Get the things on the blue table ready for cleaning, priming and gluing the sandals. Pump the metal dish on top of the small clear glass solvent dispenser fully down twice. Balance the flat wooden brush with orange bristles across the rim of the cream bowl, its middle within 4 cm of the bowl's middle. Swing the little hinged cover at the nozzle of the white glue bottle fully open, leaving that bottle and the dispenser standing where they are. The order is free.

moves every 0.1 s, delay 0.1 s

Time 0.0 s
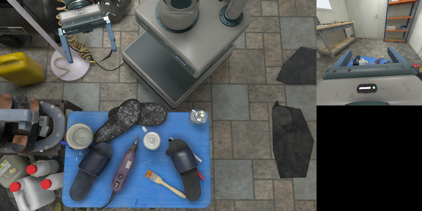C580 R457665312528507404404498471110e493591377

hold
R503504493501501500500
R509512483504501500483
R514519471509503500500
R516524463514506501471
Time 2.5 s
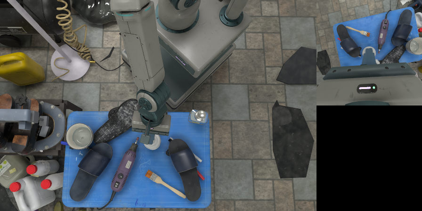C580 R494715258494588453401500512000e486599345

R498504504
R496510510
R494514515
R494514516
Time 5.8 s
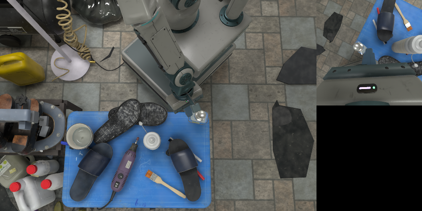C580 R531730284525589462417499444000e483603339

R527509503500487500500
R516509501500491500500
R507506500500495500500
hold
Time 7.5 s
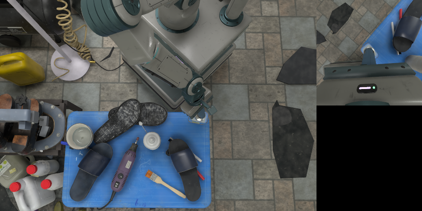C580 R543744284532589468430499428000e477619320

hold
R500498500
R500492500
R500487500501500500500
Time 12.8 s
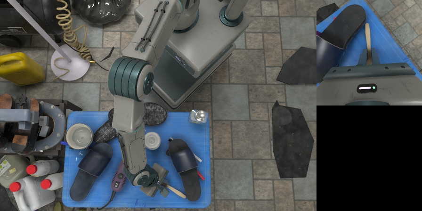C580 R510770217545585473448500415013e484655294

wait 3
R494498499
R488495498
R483487497500501500500
R482478498500502500500
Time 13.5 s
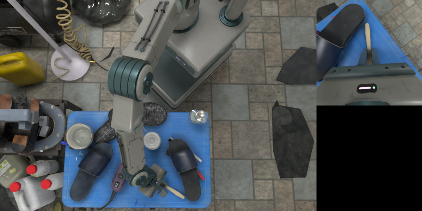C580 R507769217545585473448500415013e483655294

R477466499500507500500
R471458501500513500500
R466457506500517500500
R462461510500519500500
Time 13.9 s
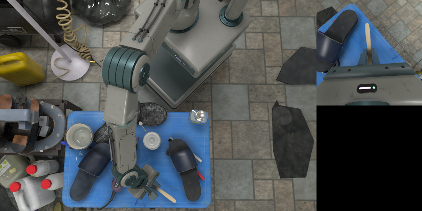C580 R498757216542585468440500420013e481646299

R458467516500520500500
R455472520500520500500
R454478524500520500500
R454483526500520500500
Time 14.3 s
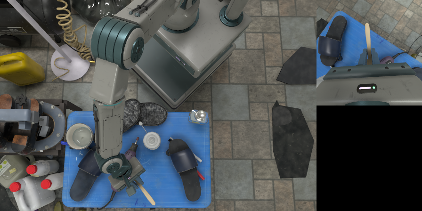C580 R482742222532585458420500440013e478632309

R454488529500520500500
R453491531500520500500
R453495533500520500500
R454498534501520500500
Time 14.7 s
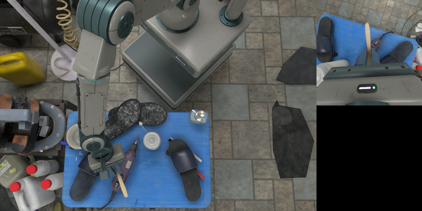C580 R463737234518585450406500465013e473623320

R455502535501520500500
R455505536500520500500
R456508537500520500500
R457510536500520500500
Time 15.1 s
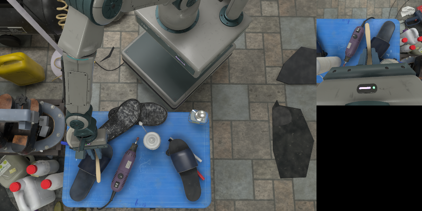C580 R444737248504585448400500493013e467620329

R460513534500519500500
R464516532500517500500
R474516524500513500500
R485514515500509500500
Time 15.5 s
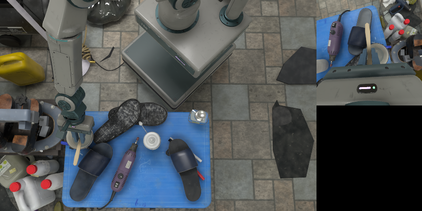C580 R428742262490585448402500520013e456622340

R493508506500505500500
hold
hold
hold
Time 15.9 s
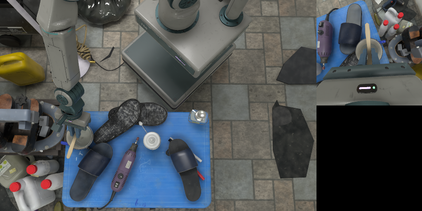C580 R424746265485585449404500528013e450626345

R500508500
R501515499
R500517499
R501512499
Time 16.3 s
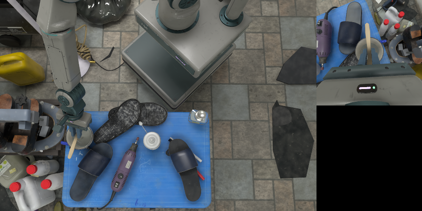C580 R424749265485585450404500528013e447629346

R500508500
R500505501
hold
hold
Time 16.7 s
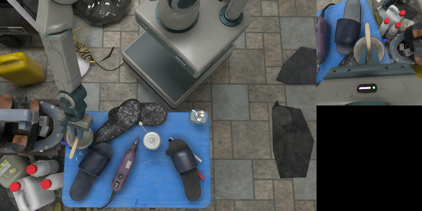C580 R424753265485585449404500528013e443633348

hold
R500501500500500500520
hold
hold
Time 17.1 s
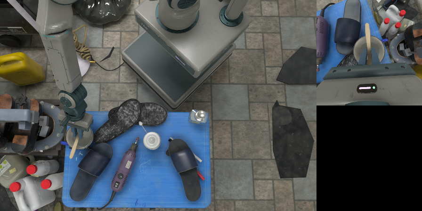C580 R424753265485585449404500528027e443633348

hold
R500498500500500500507
R501489502
R502479503500500500533
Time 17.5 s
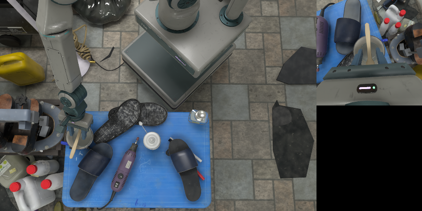C580 R424753265485585449404500528040e443633348

R502467505
R503460507500500500529
R503458507
R502464506500500500511e539468492
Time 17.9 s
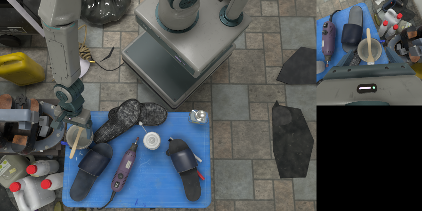C580 R425739268485585449404500528099e454621346

R502474504e528478495
R501482504e519486498
R500491502
R500497501
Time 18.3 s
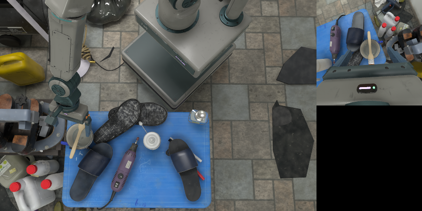C580 R425729269485585449404500528110e466611344

hold
hold
hold
R500500500
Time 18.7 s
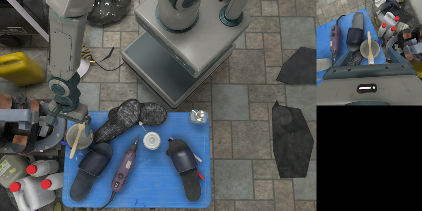C580 R425728269485585449404500528110e467610344

hold
hold
hold
hold
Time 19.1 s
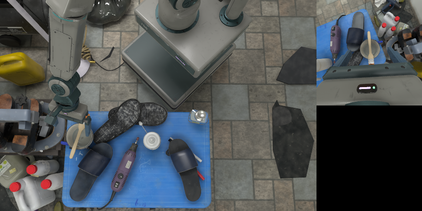C580 R425728269485585449404500528110e467610344

done
